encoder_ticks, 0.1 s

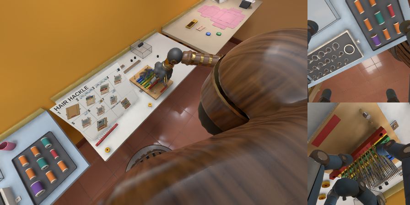R joints 91 73 -107 131 54 -68 31, 553 -382 93, 39 11 -91, 88 24 40, 0, tips 0 -30 178, 58 0 181, 0 -26 114, -59 0 181. L joints 104 91 -77 118 97 -101 135, 413 621 336, 0 0 -100, 50 -87 0, 195, tips 0 110 179, 110 0 179, 0 -110 179, -110 0 179. Torso joints 340. Base. Camera 87 -36 766, 40 -27 -88, -56 -83 0
3081,2883,831,3541,2668,1277,2395,0,0,-30,178,58,0,181,0,-26,114,-59,0,181,3234,3080,1177,3393,3154,896,3581,195,0,110,179,110,0,179,0,-110,179,-110,0,179,340,0,0,2048

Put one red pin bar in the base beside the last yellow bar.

3081,2883,832,3541,2669,1276,2396,0,0,-30,178,46,0,178,0,-26,113,-48,0,179,3234,3080,1177,3393,3154,896,3581,195,0,110,179,110,0,179,0,-110,179,-110,0,179,340,0,0,2048
